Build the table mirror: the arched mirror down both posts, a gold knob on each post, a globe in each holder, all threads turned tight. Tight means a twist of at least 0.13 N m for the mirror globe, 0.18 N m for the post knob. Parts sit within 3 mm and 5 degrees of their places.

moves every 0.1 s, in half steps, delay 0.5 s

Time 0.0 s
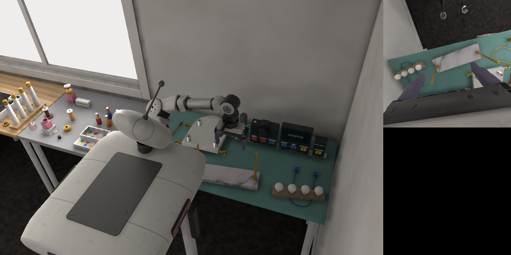C541 R524772527500600501408500539110e445742560

hold
R500494500
R500480500e500482500
R500462500e500464500
R500448500e500450500
R500446500e501448498
R500448500e501450498
R501456498e500454500
R500470500e499464502
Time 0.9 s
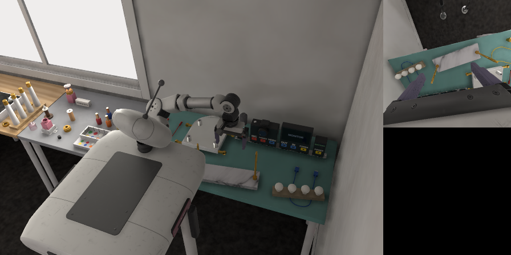C541 R524768527500600501408500539110e445738560

R500488500e498480503
hold
hold
hold
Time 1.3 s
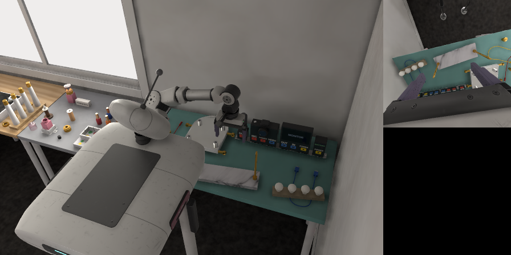C541 R524759527500600501408500539110e445731560

hold
hold
B500502501
B501505502
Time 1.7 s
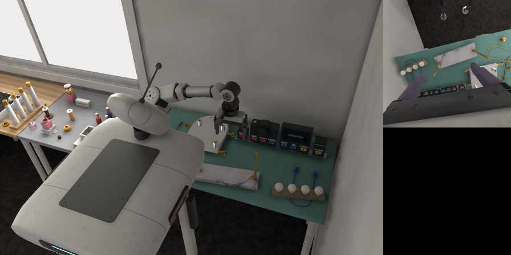C541 R524756527500600501408500539110e445726560

B503510504
B505515505
B506519507
B506523509
B507528511
B508532512
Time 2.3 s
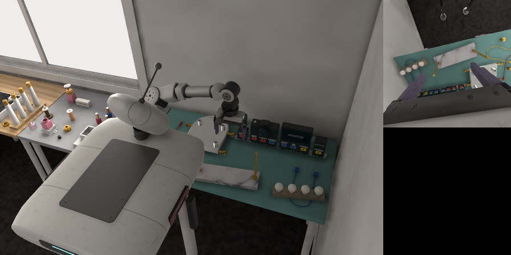C541 R522756528500600501408500538110e443726561

B510535513
B511538515
B511541516
B511543517
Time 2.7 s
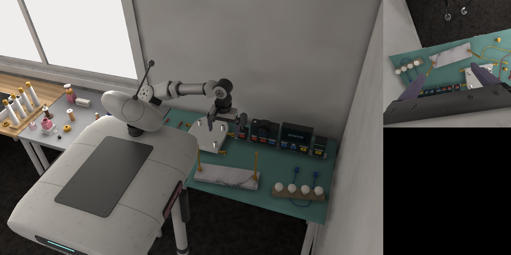C541 R514756535500600501407500536110e432726567

B512545517
B513546518
B513547518
B513548519
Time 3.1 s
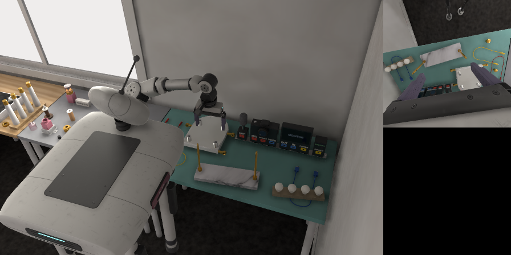C541 R500756545500600501406500533110e420726574

B513549518
B513548518
B512547518
B512545518
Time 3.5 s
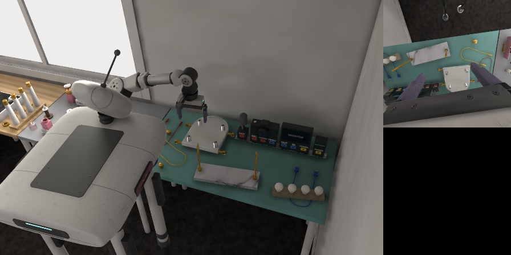C541 R480756560500600501404500529110e398726585

B511543517
B511541516
B511539515
B510536513
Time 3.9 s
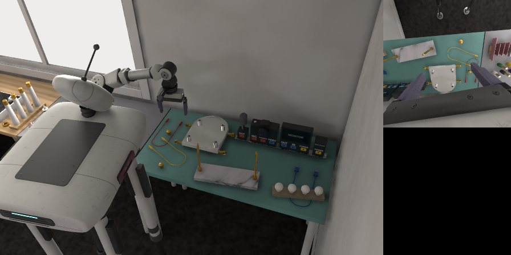C541 R457756574500600501403500524110e374726595

B509532512
B507528511
B507524510
B506520508
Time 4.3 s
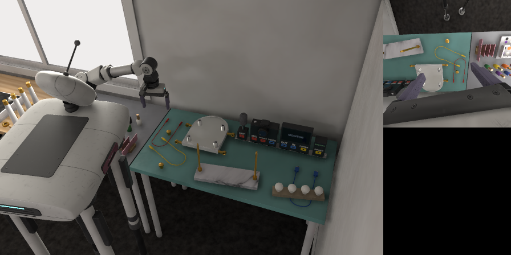C541 R433756588500600501402500519110e346726605

B505516506
B503511504
B501506502
hold
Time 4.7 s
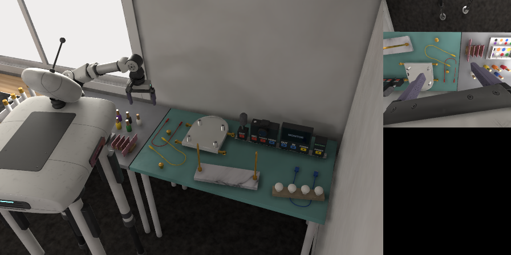C541 R419756595500600501401500516110e334726609

hold
hold
hold
hold
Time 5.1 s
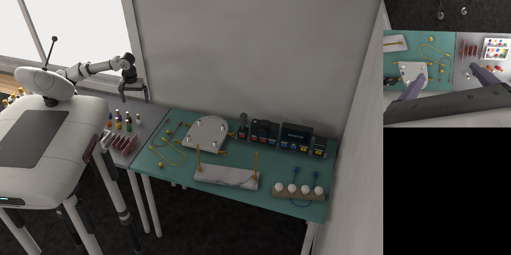C541 R410756599500600501401500514110e325726611

R510512500484482495500
R520524500467464490500
R529532502453446486500
R535530504447436484500
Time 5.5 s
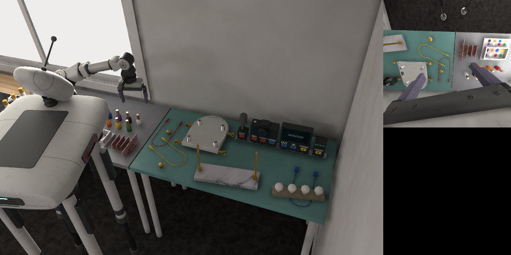C541 R410756599500600501401500514110e325726611

R541528507443426486500
R541524512439422487500e462552506
R545522517435420492500e463548502
R547518521432418495500
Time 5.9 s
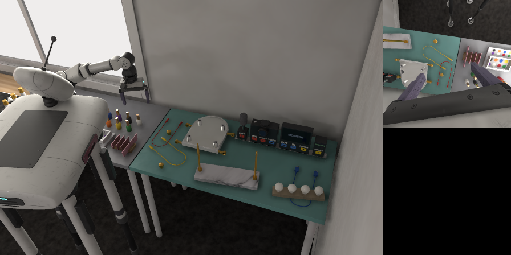C541 R413760600507598483400506492110e323731613

R551518522430416501500
R551520522427416506500
R552524521422418512500
R554524519419420515500e478516493
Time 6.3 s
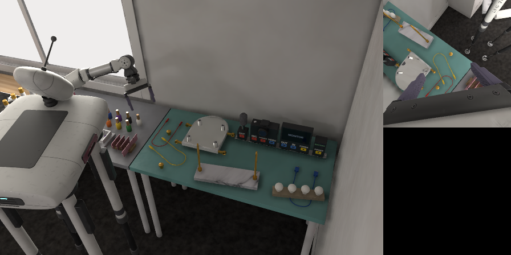C541 R420765601529586458415503447110e318739615

R558524517420422518500
R558524517418424520500
R562526518417426521500
R563524524416426520500
